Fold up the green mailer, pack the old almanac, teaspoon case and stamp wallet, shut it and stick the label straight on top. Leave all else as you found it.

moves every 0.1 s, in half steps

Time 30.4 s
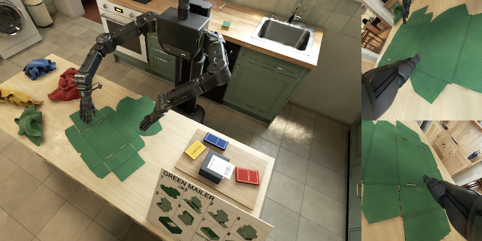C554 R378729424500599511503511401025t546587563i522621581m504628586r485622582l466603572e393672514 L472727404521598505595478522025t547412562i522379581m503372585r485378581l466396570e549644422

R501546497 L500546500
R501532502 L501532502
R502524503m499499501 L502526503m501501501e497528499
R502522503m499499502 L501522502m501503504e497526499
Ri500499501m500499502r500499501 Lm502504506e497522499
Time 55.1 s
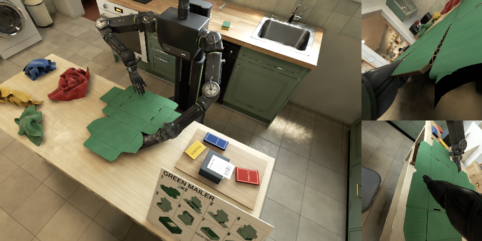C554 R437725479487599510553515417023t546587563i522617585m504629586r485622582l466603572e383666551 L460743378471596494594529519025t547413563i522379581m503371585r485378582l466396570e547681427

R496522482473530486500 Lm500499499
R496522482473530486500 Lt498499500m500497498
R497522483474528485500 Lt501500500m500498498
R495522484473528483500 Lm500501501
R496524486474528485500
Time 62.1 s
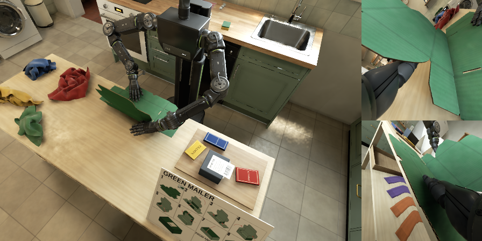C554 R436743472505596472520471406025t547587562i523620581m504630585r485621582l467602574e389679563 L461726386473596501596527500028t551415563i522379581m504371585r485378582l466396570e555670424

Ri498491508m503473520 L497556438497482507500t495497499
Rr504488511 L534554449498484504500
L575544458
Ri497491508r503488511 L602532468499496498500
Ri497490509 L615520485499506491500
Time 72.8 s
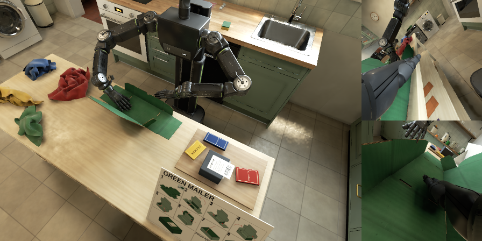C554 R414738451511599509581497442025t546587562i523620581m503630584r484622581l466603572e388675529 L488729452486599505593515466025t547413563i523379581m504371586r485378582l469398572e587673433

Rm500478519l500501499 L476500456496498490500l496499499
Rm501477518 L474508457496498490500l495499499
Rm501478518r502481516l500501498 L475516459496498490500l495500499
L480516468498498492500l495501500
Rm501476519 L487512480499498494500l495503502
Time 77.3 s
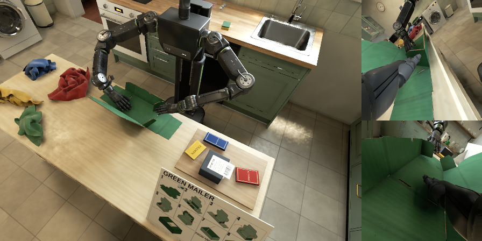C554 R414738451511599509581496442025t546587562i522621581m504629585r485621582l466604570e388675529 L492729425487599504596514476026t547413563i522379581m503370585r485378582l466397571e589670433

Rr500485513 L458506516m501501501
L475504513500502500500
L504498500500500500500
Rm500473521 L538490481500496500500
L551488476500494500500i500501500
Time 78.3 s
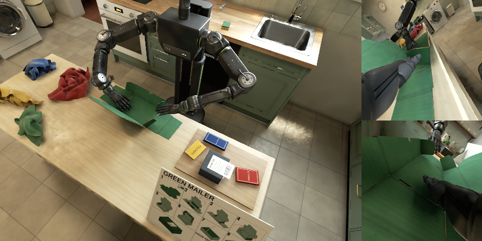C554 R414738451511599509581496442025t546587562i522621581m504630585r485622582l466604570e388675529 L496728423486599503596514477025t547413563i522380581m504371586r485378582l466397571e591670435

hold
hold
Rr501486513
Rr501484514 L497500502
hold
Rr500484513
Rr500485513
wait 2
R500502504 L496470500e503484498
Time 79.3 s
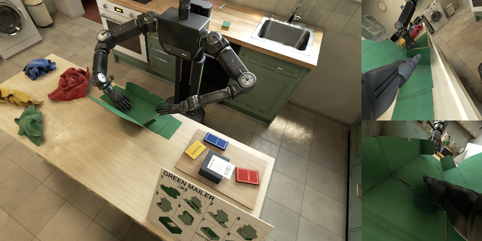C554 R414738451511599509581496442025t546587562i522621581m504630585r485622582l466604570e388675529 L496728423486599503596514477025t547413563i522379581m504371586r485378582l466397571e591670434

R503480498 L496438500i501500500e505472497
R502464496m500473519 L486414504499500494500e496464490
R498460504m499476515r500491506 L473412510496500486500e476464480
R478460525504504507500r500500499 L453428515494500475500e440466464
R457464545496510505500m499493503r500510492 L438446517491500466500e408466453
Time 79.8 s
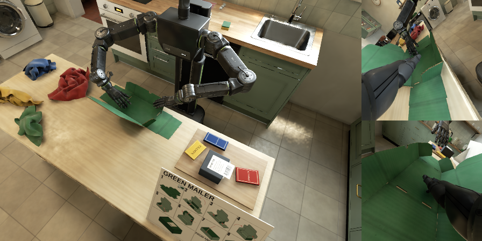C554 R412729452507599513581502441011t547587562i522621581m503601606r485609593l466604570e387670529 L490712424497600501597504477025t547413563i523379581m504371586r485378582l466397571e588662431

R438478567489516502500m500514492r500511492 L428460521490500461500e385462451
R424494579487520501500m500521487r500510491 L426466522489498460500e371464457
R418506588484522501500m501519487 L426472522489498460500e362462467
R415510587484522501500m501510492r500503496 L425478520489500460500e358464479
R415510583484522501500m500508492 L427506514489500462500e358464491
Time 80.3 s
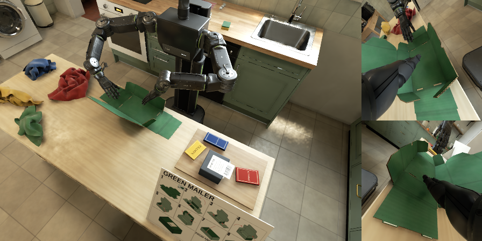C554 R394729469508600500570495429022t547587562i522621581m504623591r485621582l466604570e383666552 L474705428528596494593471478025t547413563i523379581m504371586r485378582l466397571e560654422

R412510571484524501500m500507494 L430536508490500469500e367474502
R411514531487524501500 L446566500494500478500e400500505
R414518482490524499500 L466578498495500489500
R428520436492520498500 L486578497
R445522410494516499500m500500499 L499570498
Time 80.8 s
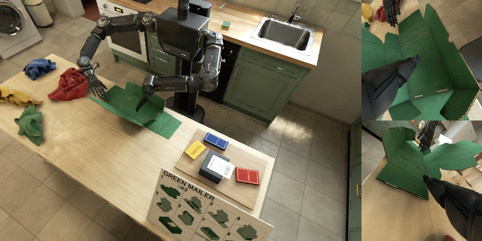C554 R376732470508599490558487420025t547587562i522621581m504629586r485621582l466604570e384667556 L465718428542590491588457480025t547413563i523379581m504371586r485378582l466397571e540654423

R474524396497510499500m500499500e504536392 L503558501
R498526398 L506548501
R509520427499502503500 L510540501
Rm500501500 L515534498
R507500489 L513522499500500500500
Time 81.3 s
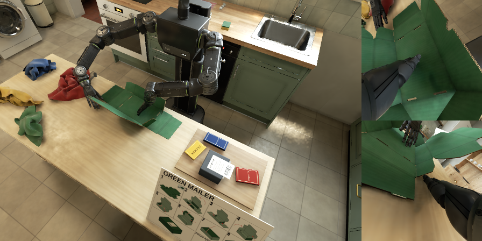C554 R373737452509599489554486417025t546587562i522621581m504629586r485621582l466604570e386673538 L465728427540591491589459480026t547413563i523379581m505369583r485378582l466397571e540660423

Lm499502503
Rm500500499 Lm499503504
Rm500499500
L503510501m500505506
R500500500m500499500
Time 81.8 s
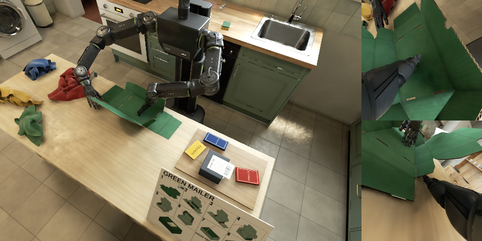C554 R374737452508599488554486417024t546587562i522621581m504627589r485621582l466604570e386673538 L466729427538592491590461480027t547413563i523379581m504368582r485378582l466397571e542661423

Rm500499500 Lm499505506
R510500496m500503496 Lm499506506
R526500489 Lm499506507
R541500482 Lm499505505
R548500480 Lm499506506
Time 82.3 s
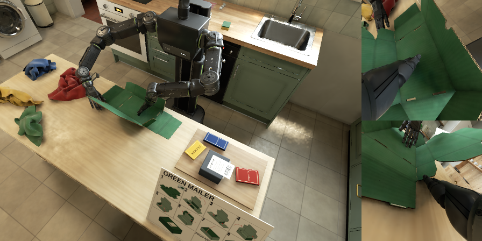C554 R378737450508599489554486417023t546587562i522621581m504626589r485621582l466604570e386673538 L466729427537592491590462480027t547413563i523379581m504369583r485378582l466397571e542661423

R542496488 Lm499507506
R529488508
R515480528m500499500 Lm499506505
R512476539i501500500m500503497 Lm499505504
R516476542500502500500 Lm499507506
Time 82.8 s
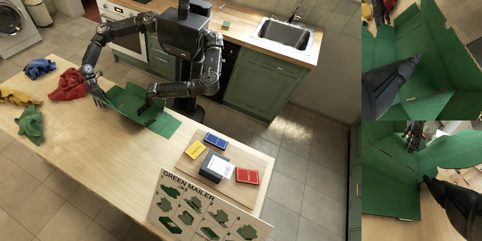C554 R384734454507599488554486417023t547587562i522620581m504626590r485621582l466604570e385671543 L466729427538592491590461480027t547413563i523379581m504368580r485378582l466397571e542661423

R525478541 Lm499507507
R532480537500504500500m500500499 Lm499508509
R539482533m500500499e497476537 Lm499508510
R545484527499502498500i501500500 Lm499509511
R549486522499502498500m500499500
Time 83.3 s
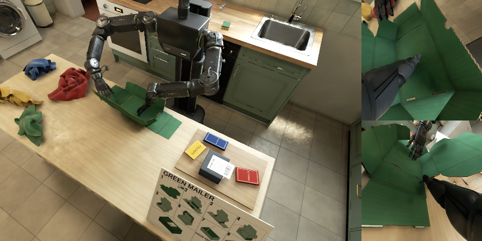C554 R391730461507599488552486416023t547587562i522620582m504626590r485621582l466604570e384666553 L466729427538592491590461480027t547413563i523379581m504369580r485378582l466397571e542661423

R551490518m500503496 Lm499509511
R552492512502502499500i502501499 Lm499510511
R554496507502502499500 Lm499510512
R555498501500502500500
R556500496500502500500 Lm500510512
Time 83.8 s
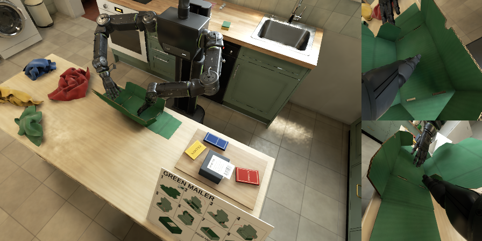C554 R401729464507599488550486414024t547587562i522621581m504626589r485621582l466604570e384664557 L466729427537592491590462480027t547413563i523379581m503369582r485378582l466397571e542661423

R554502488500502500500i502500499
R550504479 Lm500511512
R546508472500502500500i500499500 Lm500512513
R535506474i499500500m501503495 Lm500513514
R521504485m501504495 Lm500514514
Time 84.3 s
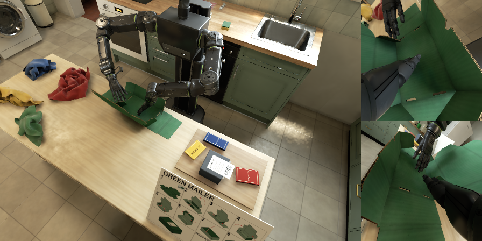C554 R412730459507599488548486413023t547587562i523620581m503626589r485621582l466604570e383666553 L466729427537592491590462480026t547413563i523379581m504369583r485378582l466397571e542661423

R493500504i499500501m501504494 Lm500513513
R458496528500498500500i499500501
R430492538500496500500m500503495 Lm499513513
R414492536500494500500m500503495
R412492536m499500498 Lm499514513
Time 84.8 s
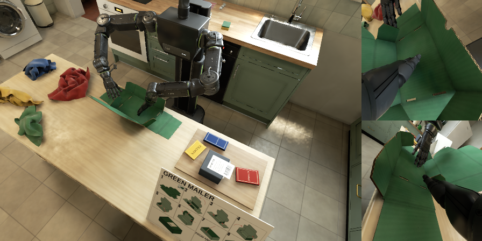C554 R400729465507599488550486415025t547587562i522621582m504628587r485621582l466604570e384665558 L466729427537593491590462480026t547413563i523379581m503370584r485378582l466397571e542661423

R412492544m499500500 Lm500515514
R423494566500502500500 Lm500514514
R438496587500504500500m500499500 Lm500515514
R468500602500506500500
R508504605
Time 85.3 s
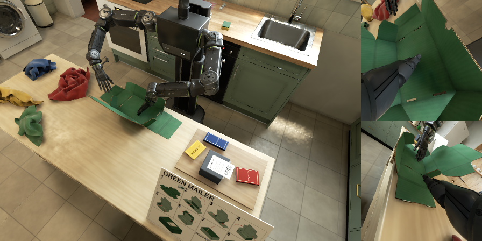C554 R386729482507599487549485414022t547587562i522620582m503624591r485621582l466604570e386660570 L465728427537593491590462480026t547413563i523379581m504370585r485378582l466397571e542661423

R542508603503504501500m500504495 Lm500515514
R562510601503504501500m500505494 Lm500516514
R570512598502504499500e535454572
R573512596e539458568
R581516582e535470553
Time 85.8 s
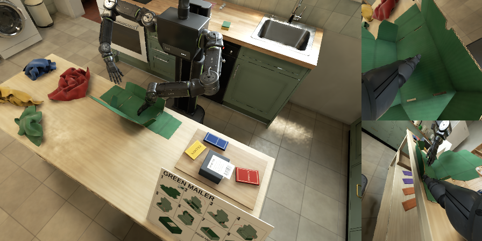C554 R397731503506599487546486412023t547587562i522620582m503626589r485621582l466604570e393649587 L465729427537593491590462480026t547413563i523379581m504370584r485378582l466397571e542661423

R591522557502498499500 Lm500517515
R601532523502494499500
R604538490502488499500
R586532475 Lm500517516
R553518479499494498500
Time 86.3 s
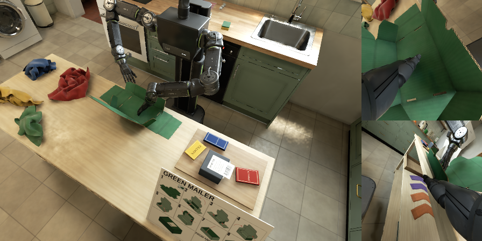C554 R419738507507599489551487415023t547587562i522620582m503626589r485621582l466604570e393649587 L465728427537593491590462480026t547413563i523379581m504370585r485378582l466397571e542661423

Lm500518516
Lm500517515
hold
Lm500517515
hold
Lm500518515
R502498496
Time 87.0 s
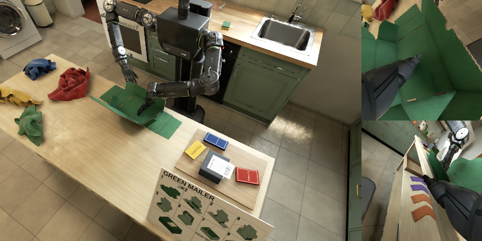C554 R421739507508599488551486415023t547587562i522620582m503626589r485621582l466604570e392650585 L465728427537593491590462480026t547413563i523379581m504371585r485378582l466397571e542661423

hold
R502498496
R503498498
hold
hold
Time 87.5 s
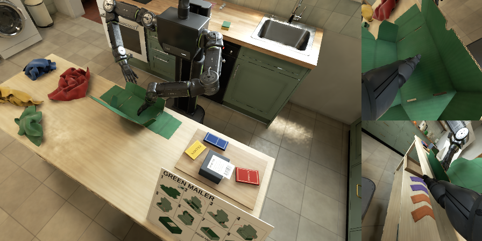C554 R421738506508599488551486415023t547587562i522620582m503626589r485621582l466604570e392650585 L465728427537593491590462480026t547413563i523379581m504371585r485378582l466397571e542661423

R493494488
R484486477
R473478472
R469476472500498500500 Lm500518516
R468474470500496500500
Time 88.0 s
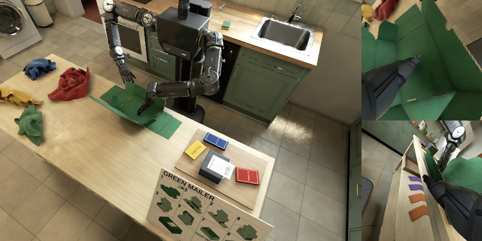C554 R416735502508599488551486415023t547587562i522620582m503626589r485621582l466604570e392651584 L465728427537593491590462480026t547413563i523379581m504371585r485378582l466397571e542661423

R472474466501496502500r500499501
R476476461501496502500 Lm500519516
R482478455500494500500
R489480451500494500500r498500500
R492484449498494501500
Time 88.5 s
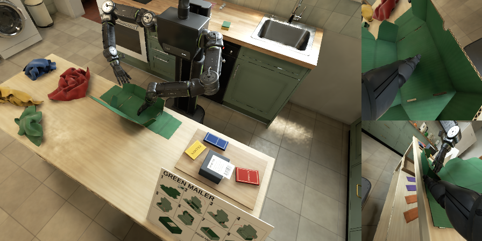C554 R411730493508599489555486418023t547587562i522620582m503626589r486620584l466604570e389654580 L465728427537593491590462480026t547413563i523379581m504371586r485378582l466397571e542661423

R498486447498494501500
R503490447500494500500r498503498
R509492445500494500500m499504495r500502498
R514494447500494500500m499504494
R518498449498492501500m499504494r501500500
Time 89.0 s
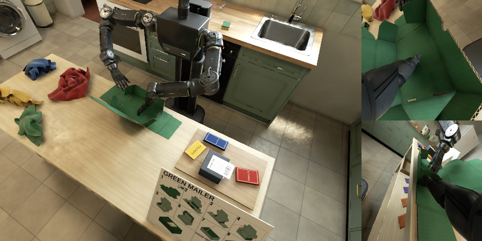C554 R412728482509599489559486421023t547587562i522620582m504626590r485622582l466604570e386660571 L465728427536593491590462480026t547413563i523379581m504371586r485378582l466397571e542661423

R525502452498492501500m499504493
R531504455m500501498
R535504462500496500500m500500499
R528504476m500499500
R512502493m500503496
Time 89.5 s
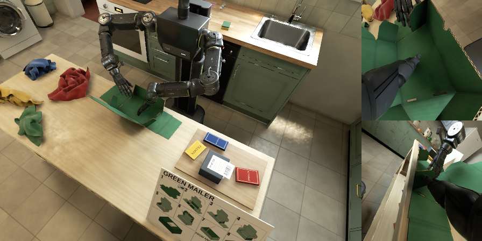C554 R418729473509599489563486423023t547587562i522620582m503625590r485622582l466604570e385666562 L465728427536593491590463480026t547413563i523379581m504371585r485378582l466397571e542661423

R481498523500504500500
R457494552500508500500i501500499
R445492574501512502500
R449490578501512502500
R466492556
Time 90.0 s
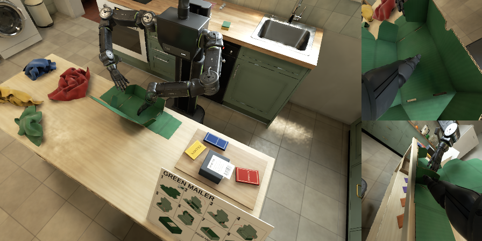C554 R409728483508599489558486420023t547587562i523620581m503626589r485622582l466604570e387659573 L465728428536593491590462480025t547413563i523379581m503371586r485378582l466397571e542661423

R486496527500504500500
Rm500499500
Rm500503496
hold
Lm500519515
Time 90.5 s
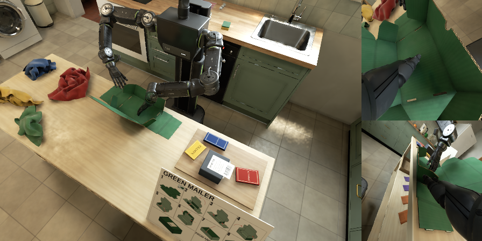C554 R407728487508599488556486419023t547587562i523620581m503625590r485622582l466604570e388657576 L465728427536593491590463480026t547413563i523379581m504371586r485378582l466397571e542661423

Rm500503496
hold
Rm500499500 Lm500520516
Rm500503497
Lm500521517
Re502502499
Rm500500499e502502499
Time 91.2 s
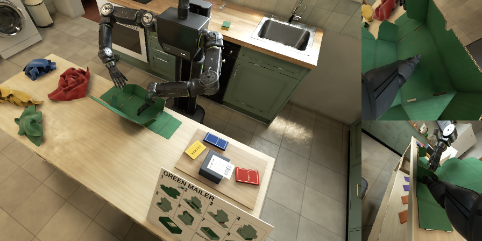C554 R407728487508599488557486419024t547587562i523620581m503628587r485622582l466604570e388657576 L465728427536593491590462480025t547413563i523379581m504371585r485378582l466397571e542661423

Rm500500499e502502499
Re502502499
Rm500499500e501502497
Rm500503496e506528510 Lm500522518
Re510538513
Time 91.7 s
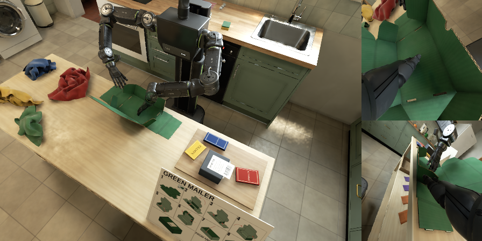C554 R407728487508599488557486419022t547587562i523620581m503624591r485622582l466604570e388657576 L465728427536593491590462480025t547413563i523379581m504371585r485378582l466397571e542661423

Re516554523
Re526578531 Lm500521517
R481496512e533580543 L514514503
R454482528496506498500e535556546 L521518515
R442472528490504495500e533538543 L527518528
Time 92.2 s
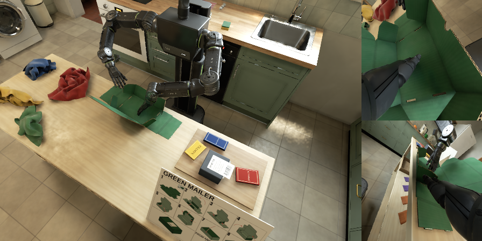C554 R405727488509599488556485419023t547587562i523620581m503626589r485622582l466604570e392670582 L466729428536593491591463480026t547413563i523379581m501371585r485378582l466397571e543661423

R455472514481502488500 L535518542m503521518
R474478492473502483500 L539516549m505522518
R490484476470502481500 L541516555m509522519
R497490469467504480500 L542516557m511522519e502494499
R502492468467504480500 L540516558m513521518
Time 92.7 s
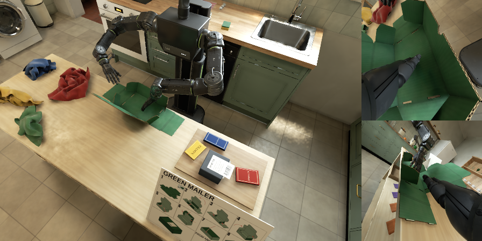C554 R399722486521593469552462423023t547587562i523620581m503626589r485622582l466604570e399681585 L471729438535593491591463482025t547413563i523379581m492372585r483379583l466397571e547660422

R503492470466504479500 L540516558m515521518
R502492468466504479500 L540516558m516521518
R502492473472504482500 L539516551m517522518
R501496483482502490500 L528514534m517522518
R503498493 Lm518522518
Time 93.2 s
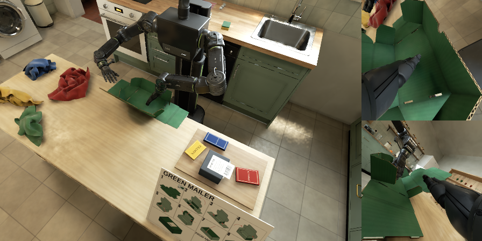C554 R399720479533579449542439433023t547587562i523620581m503626589r485622582l466604570e405695582 L477729448535593491591464482025t547413563i523379581m495372585r484379583l466397571e550660422

Lm518522517
Lm517522517
Lm516522517
Lm516522517
Lm517522516
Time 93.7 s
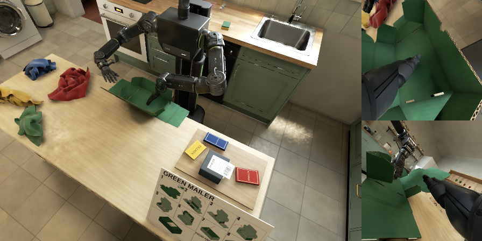C554 R399720479533579448542438434023t547587562i523620581m503626589r485622582l466604570e405696581 L477729449535593491591464482025t547413563i523379581m499372586r485379582l466397571e550660422

R499498503 Lm517522516
R500498504 Lm518522516
Lm517522516
hold
Lm515521515
hold
Lm514521515
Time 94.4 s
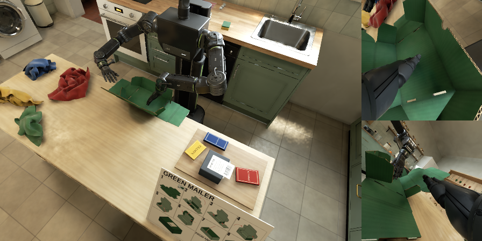C554 R399720479533579448542438433023t547587562i523620581m503626589r485622582l466604570e406696582 L477729448535593491592464482025t547413563i523379581m505372587r485379582l466397571e551660422

L503504505
L494490501
L492468498m511519513
L497450499i499500500m507517511
L502426499m501506504
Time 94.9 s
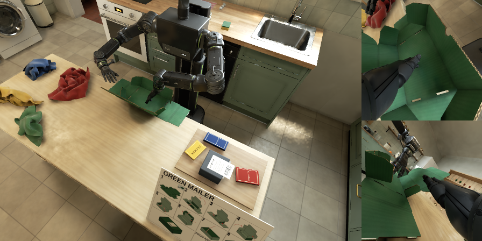C554 R399720479533579448542438433023t547587562i523620581m503626589r485622582l466604570e405696582 L476722448540591491589459480015t547413563i524379581m518392601r485379582l466397571e548657422

L503406501m492488493e496434500
L503396501m490483489e501416502
L504394500m491487491e505426504
L512418485502498511500m493493494e540466501
L525450468505496523500m495495495e577500500
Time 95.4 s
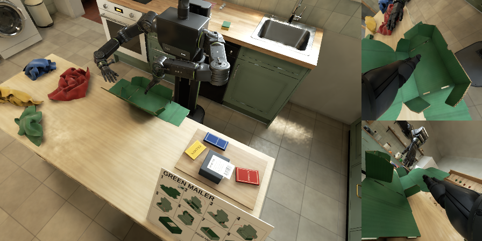C554 R399720479533579448542438434023t547587562i523620581m503626589r485622582l466604570e406696582 L476702448539592491589460480023t547413563i522379581m507376591r485379582l466397571e550643422

L535484453508492535500m497495495e607522502
L539504445508490540500
L539516445507490542500
L538520446507492542500m500499498
L539522448508492544500
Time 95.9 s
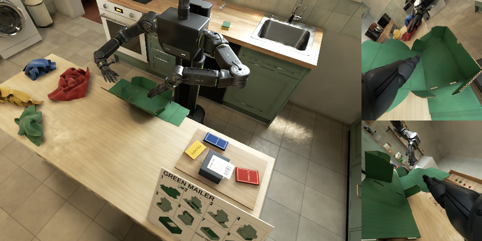C554 R399720479533579448542438433023t547587562i523620581m503626589r485622582l466604570e406696582 L484703435507600498599493485025t547413563i522379581m504371586r485378582l466397571e575651425

L541526452508492544500
L542530453506492544500m500499498
L541532456506494544500
L540534459506494544500
L541538460506496544500
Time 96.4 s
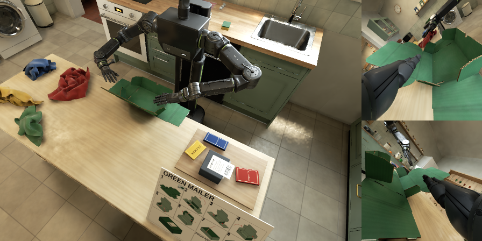C554 R399720479533579448542438433023t547587562i523620581m503626589r485622582l466604570e405696582 L492710425473596503596527490024t547413563i522379581m504373588r485378582l466397571e595660435

L542542462504496545500m500498497
L542544465504498545500
L540546466504498545500
L538546467504498545500
L529534478502498534500
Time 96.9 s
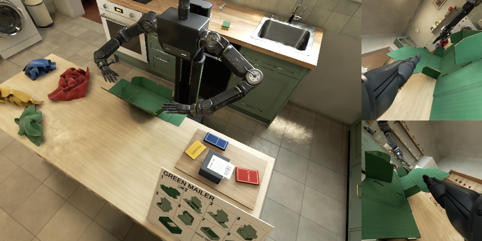C554 R399720479533579448542438433023t547587562i523620581m503626589r485622582l466604570e405696582 L500719417443582505581558493024t547413563i522379581m504374589r485378582l466397571e604671445

L516516488
hold
hold
hold
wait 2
L502500503
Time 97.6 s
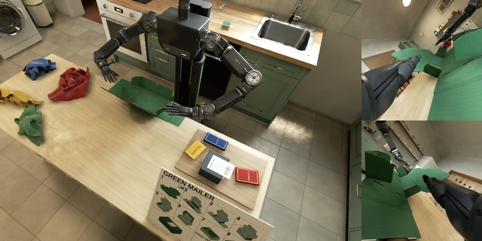C554 R399720479533579448542439433023t547587562i523620581m503626589r485622582l466604570e405696582 L501720416439579505579561493024t547413563i522379581m504373589r485378582l466397571e604675447

L503498505
hold
hold
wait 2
Rt506496502i499498503m500500499
Rt518477514i495489511m499472516r500486511l500496504
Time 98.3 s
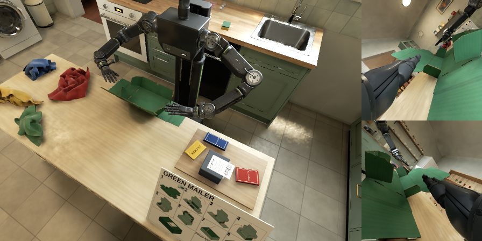C554 R399720479533579448542439433024t550585564i522619583m503625591r485622582l466604570e405696582 L501720417439579505579561493024t547413563i522379581m504373589r485378582l466397571e605675447

Rt515452529i492482516m500431510r503448519l504471517
Rt491431538i492476517m502416477r505419495l512439507
Rt452423528i494480512m502442457r506429466l515436480
Rt455446514i497486507m502478463r500463458l508458466
Rt466470501i499493503r500492475
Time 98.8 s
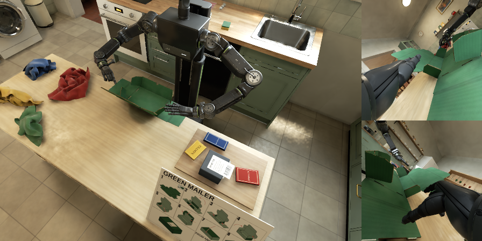C554 R399720479533579448542438433054t522497605i512591603m505537564r491534562l480533558e405696582 L501720417439579505579561493024t547413563i522379581m504373589r485378582l466397571e605675447

Rt487488497r501499490l503499488
Rm500500499r501500496l502500495
Rt497498499
hold
Lm500499499
Lt509506504i499504505m499504504r500501501
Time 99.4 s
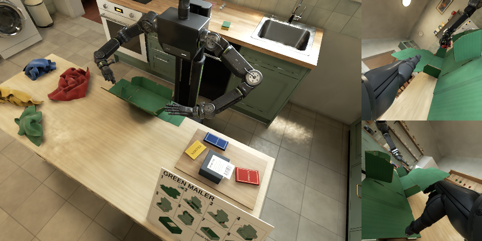C554 R399720479533579448542439433061t513490603i512589603m505537562r492534556l482532550e405696582 L501720417439579505579561493024t547413563i522379581m504373589r485379582l466397571e605675447

Lt519527517i495513513m499535517r501520514l501506506
Lt512553532i492522518m500575505r504563515l505536516
Lt483572538i492527517m502580474r506583485l513564501
Lt451574526i495520511m502552457r506564461l514561474
Lt457548511r503527460l506536466
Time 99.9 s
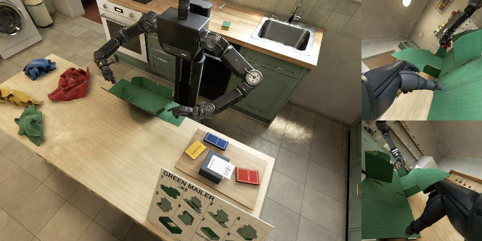C554 R399720479533579448542439433061t513490603i512589603m505537562r492534556l482532550e405696582 L501720417439579505579562493046t533494606i513409603m505462570r491466568l477466566e605675447

Lt471526499r501504480l505509478
Lt489510497m500501496r500500493l504500493
Lt494505498l501499496
hold
hold
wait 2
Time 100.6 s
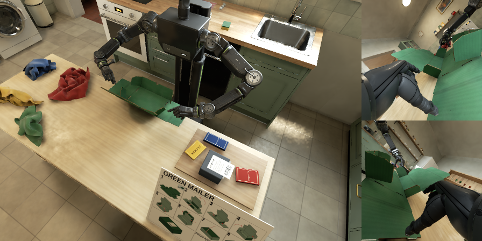C554 R399720479533579448542439433061t513490603i512589603m505537562r492534556l482532550e405696582 L501720417439579505579561493061t513511603i513411604m505464562r492466556l482467550e605675447

hold
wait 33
R498504527496502498500t500508501i500491501 L527504514500496504500t500492501i500504502e520508525
R495508553491502494500t500512497i500484492 L552508527501494509500t500488497i500509500e540504546
R495512571489504493500t500515491i500483489 L570512537500492512500t500484491i500511497e551514567
R496514573489502493500t500513487i500489488 L572510540501492513500t500487487i500512490e549518576
